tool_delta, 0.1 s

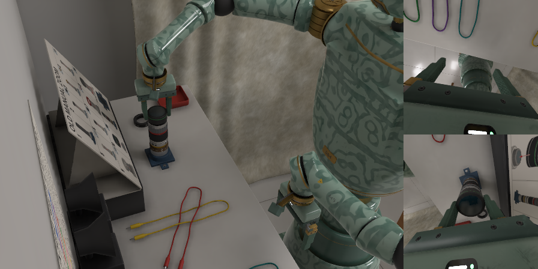R -115 890 1049, 0 100 1, -96 0 -28, 59. L 251 957 692, 0 100 0, -40 0 92, 110. Base. Camera 1874, 1 68 73, 100 -2 0

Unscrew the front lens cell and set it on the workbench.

R500500500500500499463 L500500500 B500500500
